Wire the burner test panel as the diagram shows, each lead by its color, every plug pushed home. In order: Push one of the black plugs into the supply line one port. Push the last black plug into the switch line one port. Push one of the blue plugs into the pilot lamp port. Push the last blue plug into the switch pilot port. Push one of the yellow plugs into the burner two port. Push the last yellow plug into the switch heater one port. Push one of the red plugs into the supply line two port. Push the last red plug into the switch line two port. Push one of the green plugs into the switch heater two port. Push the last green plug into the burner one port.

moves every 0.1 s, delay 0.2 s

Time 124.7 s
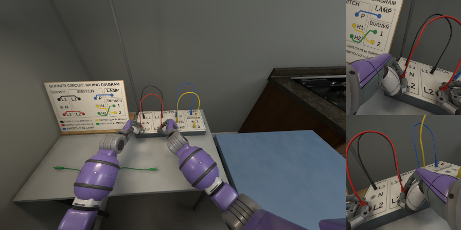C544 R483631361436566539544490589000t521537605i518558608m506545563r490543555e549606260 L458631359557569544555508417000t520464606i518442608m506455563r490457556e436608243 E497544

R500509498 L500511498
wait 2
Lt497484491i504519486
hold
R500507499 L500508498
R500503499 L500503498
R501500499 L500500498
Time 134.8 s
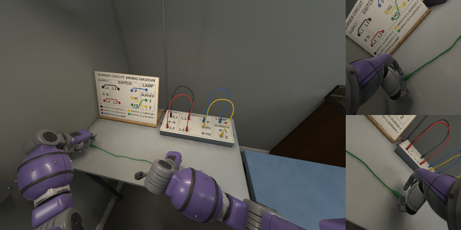C544 R500640307517599497520500598010t518529607i518564608m506544574r490540566e556607257 L394639336484599505469500405010t517471607i518436608m506457574r490460566e431604252 E497544

R497509500 L501512500
R499507500 L500510500
L500506500
R500502500
R500501500t499500500
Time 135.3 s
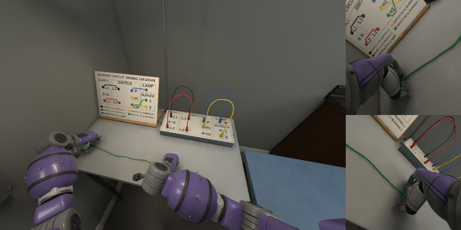C544 R499645307517598497521500598009t518529607i518564607m506544574r490540566e555607256 L395645337484599506469500405010t517471607i518436608m506457574r490460566e430604250 E497544

Ri500500501
Rt499503500i500498501 Lt500497500i500502501
Rt500505500i500496501 Lt500495500i500505501
hold
Ri500495501 Li501505500
Rt500502500i500495501 Li501505500
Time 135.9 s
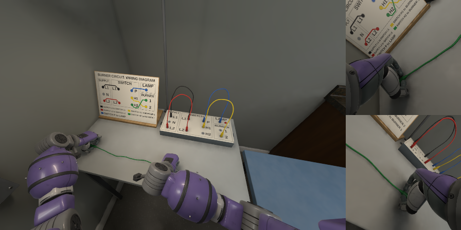C544 R499645307517599497521500598005t517533607i518562607m506544574r490540566e555607256 L395645337484599506469500405005t517468607i518439608m506457574r490460566e430604250 E497544

Lt500498500i500505500
Rt500500499i500499499 Lt501500498i500501499
Rt501505496i501495496m500500498r500500498 Lt501495496i501505497m500500498r500500498
Rt502510494i502491494m500500497r500500497 Lt502490493i502509494m500500497r500500497
Rt502511494i502490495m500500497 Lt501489494i502510494m500500497
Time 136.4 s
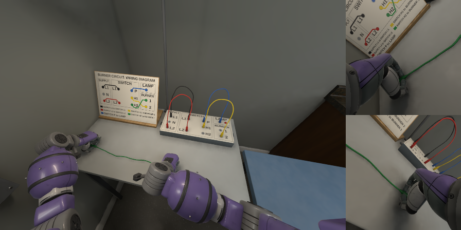C544 R499645307517599497521500598002t517534606i518558607m506544574r490540566e555607256 L395645337484599506469500405002t517467606i518443607m506456574r490460566e430604250 E497544

Rt501511495i502489495m500500497r500500497 Lt501489495i502511495m500500497r500500497
Rt501509496i502490496m500500497r500500497 Lt501491497i502510496m500500497r500500497
Rt501510495i502489495m500500497 Lt501495499i501506498m500500497
Rt501511495i502489494m500500497r500500497 Lt501494498i500507497m500500497r500500497
Rt501512494i502488493m500500497 Lt501492496i500508495m500500497
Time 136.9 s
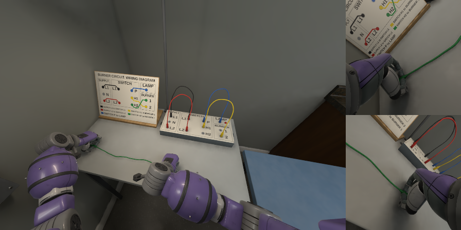C544 R499645307517599497521500598000t518536605i519557607m506544569r490540561e555607256 L395645337484599506469500405000t518465605i520444607m506456569r490459561e430604250 E497544

Ri502488494m500500497r500501497 Lt501490495i501509495m500500497r500499497
Lt501489494i502511494m500500497
R500500500m500500497r500501498 L500500500r500499498
R499494501 L500493500t501490495i502510494m500499498r500499499
R498486502500502500500 L502484500500498500500t501491496i502509495
